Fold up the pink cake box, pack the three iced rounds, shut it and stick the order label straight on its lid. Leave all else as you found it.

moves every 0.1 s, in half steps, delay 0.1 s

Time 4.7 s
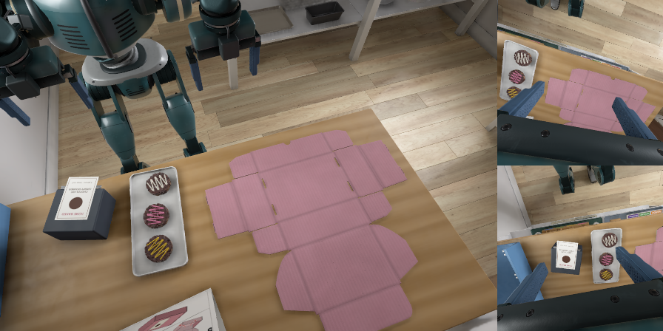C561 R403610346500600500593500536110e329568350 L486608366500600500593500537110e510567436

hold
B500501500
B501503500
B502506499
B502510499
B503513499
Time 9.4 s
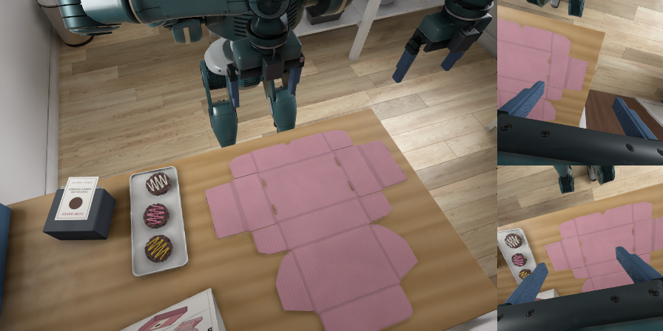C561 R506610356500600500596500529110e433568366 L590608370500600500596500530110e620567438

L490506495498496505500
L482510491499492509500
L473512488498488513500
L462516484496484518500
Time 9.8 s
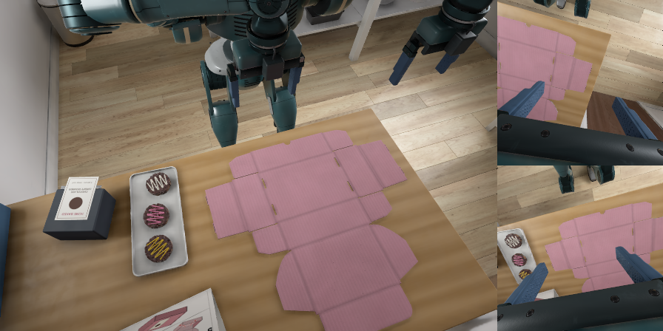C561 R506610356500600500596500529110e433568366 L588609369495600499594505534110e620567438

L455518482495478523500
L447518481497472529500e502508495
L437518478499468534500e502508493
L429516474501464538500e503512490
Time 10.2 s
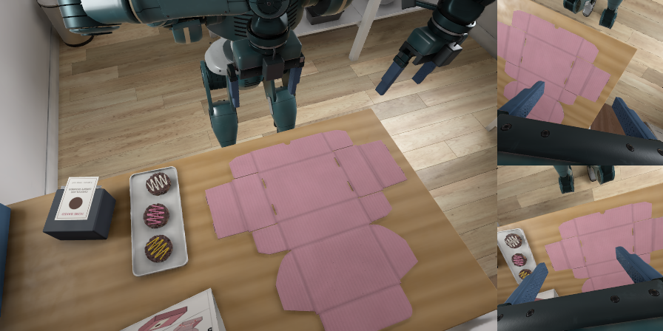C561 R506610356500600500596500529110e433568366 L577613365478597494584522549110e621569436

L425514474505458543500
L420510473508454548500
L419504469514448552500
L418496467520444557500
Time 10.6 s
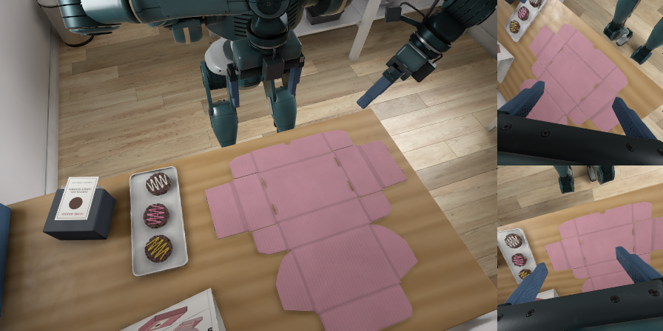C561 R506610356500600500596500529110e433568366 L561616359451587487555541573110e622573434

L422490464526438563500
L427484460534434566500
L436480457542432570500
L447478451549432574500
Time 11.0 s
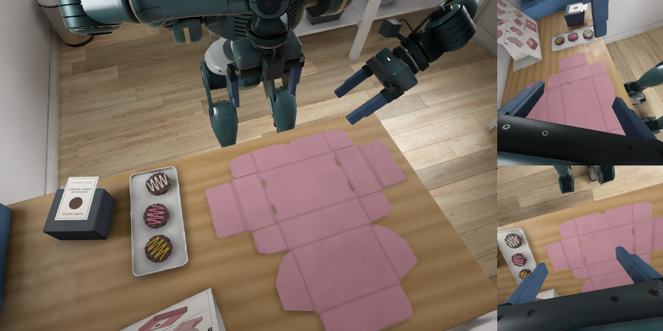C561 R506610356500600500596500529110e433568366 L545613351426562475497534594110e623579431

L462478446557430577500
L475480441563430582500
L489480438568430584500
L504480433572430589500
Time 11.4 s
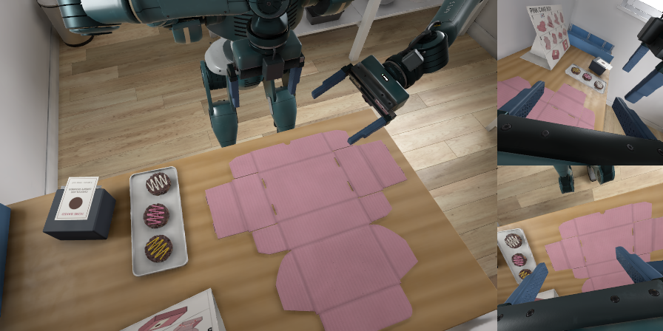C561 R506610356500600500596500529110e433568366 L537609340417531454446476581110e624585428

L516482431576432594500
L528492431579432597500
L536504434580434599500
L541518443580436599500e496528482
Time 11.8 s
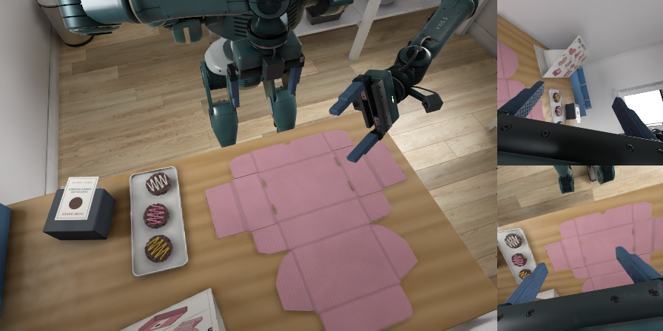C561 R506610356500600500596500529110e433568366 L541606325433512427461410520110e624590425

L545536452582436600500e494520483
L544548463580436599500e491520480
L539560478578436595500e491522480
L530564489578434594500e488522477
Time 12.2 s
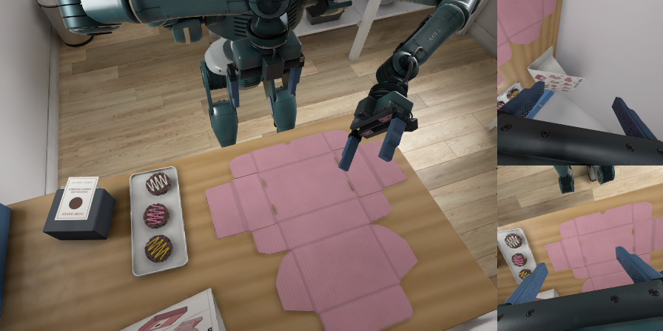C561 R506610356500600500596500529110e433568366 L550614316460522411537415462110e623595421

L518560502576436588500e485516476
L515556512572436578500e483508476
L519552519568438565500e484508478
L532552525565440545500e484512478
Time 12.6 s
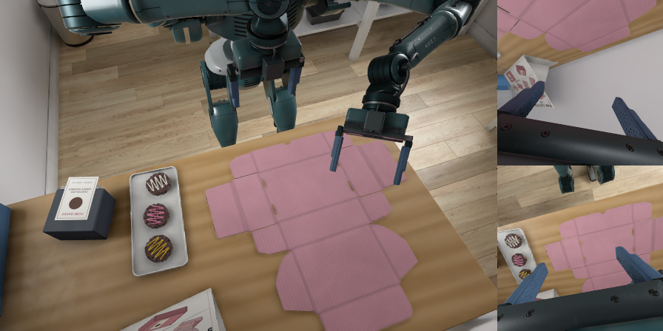C561 R506610356500600500596500529110e433567366 L555627316478552417591481464110e620599417

L543552531561448527500e488508485
L549548538554456515500e492508490
L549544542551464507500e492510490
L542538547548470504500e492508490
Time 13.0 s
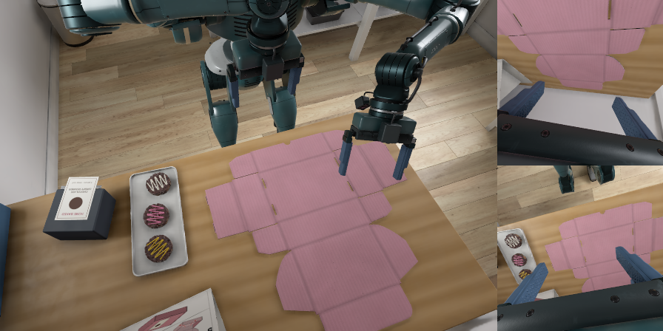C561 R506610356500600500596500529110e433568366 L564637323491580441600509498110e618601413

L534530549546476503500e493506492
L529522551544480504500e492510490
L522516551539482503500e496510495
L517512547535484503500e493506492
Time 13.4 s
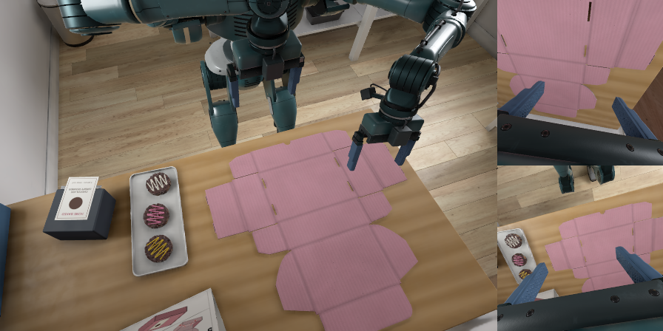C561 R506610356500600500596500529110e433568366 L571643334496595469598510518110e616603412

L513508542533488503500e493506492
L511502536529492503500
L509500531522494503500
L505502526518496502500
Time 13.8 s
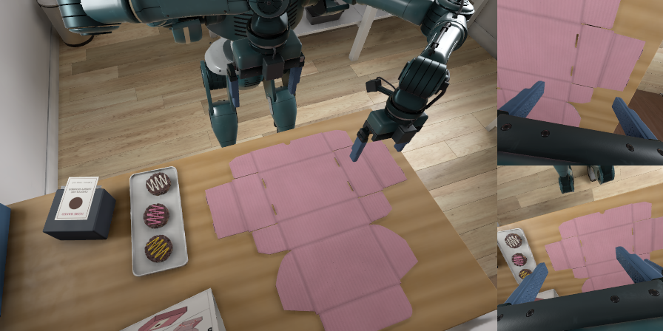C561 R506610356500600500596500529110e433567366 L573645342496599490596507527110e615604411

L502500518513496502500
L502500512508498499500
hold
hold
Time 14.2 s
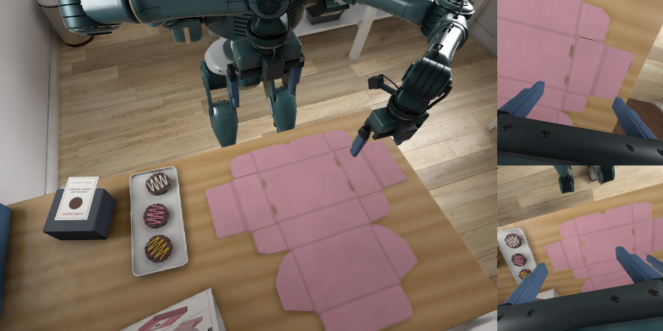C561 R506610356500600500596500529110e433567366 L574645346495600498595505530110e615604410

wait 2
R503500503501502497500
R506502506502506495500
R510504511506512492500
R516502516509516488500e494500502
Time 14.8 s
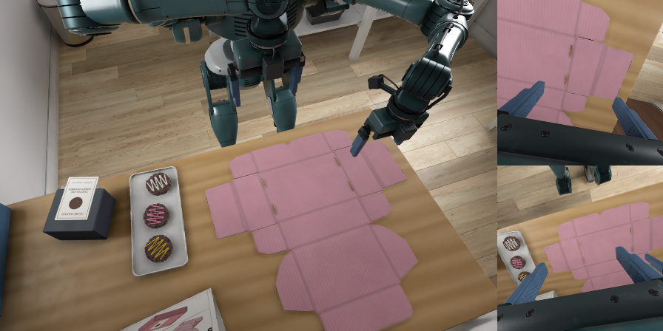C561 R507610357502600501597498526110e432568366 L574645346495600498595505530110e615604410

R522502520512520485500e493498505
R526502527515526482500e491500503
R530500530521532480500e488502502
R533496533524536479500e486502503
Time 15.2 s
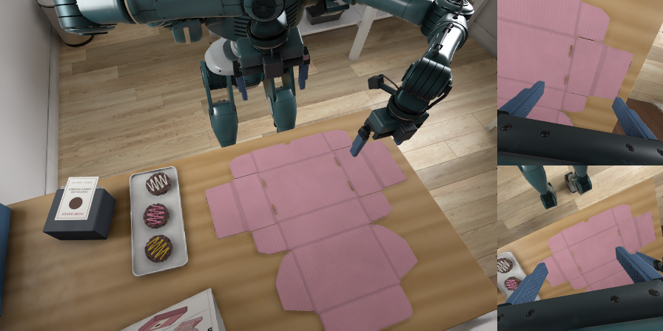C561 R512611362514599509598485509110e431568366 L574645346495600498595505530110e615604410

R538492535528540477500e484502503 L500500500
R541488538533546478500e482504504
R544482542541552477500e480504505
R544474542547554477500e479506505
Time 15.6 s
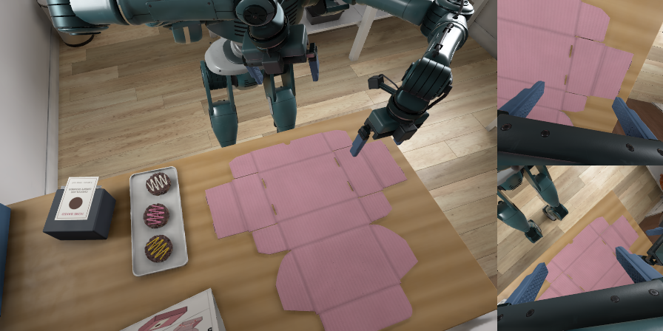C561 R520609370535591523592472473110e427568367 L574645346495600498595505530110e615604410

R547464538553558477500e477506506
R548458534560562479500e479506505
R550450529569564480500e478508504
R549442519578564481500e480510503
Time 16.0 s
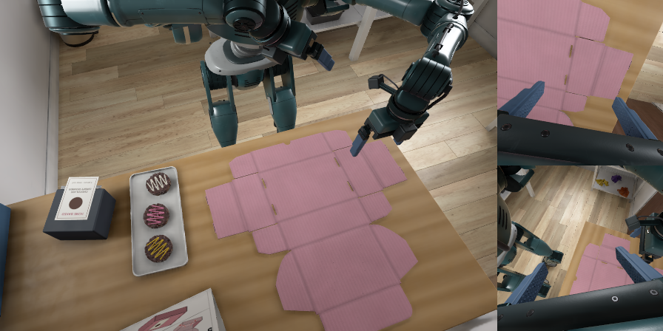C561 R530601378561571536565481427110e423569368 L574645346495600498595505530110e615604410

R549434508589566481500
R550426491598568482500
R550422474606568482500
R548422451612566480500
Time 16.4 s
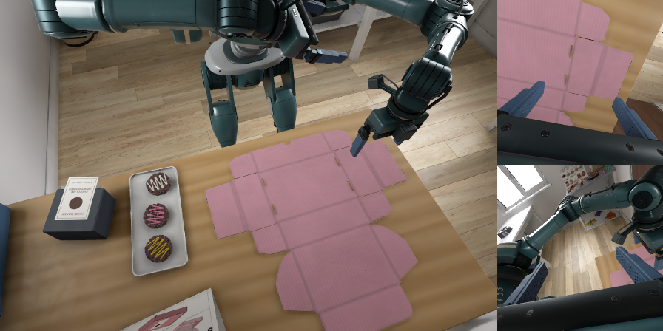C561 R541587378586537536523534409110e420571369 L574645346495600498595505530110e615604410

R544432432613562479500
R537444413618560480500
R532462398617558478500
R524482388615558478500
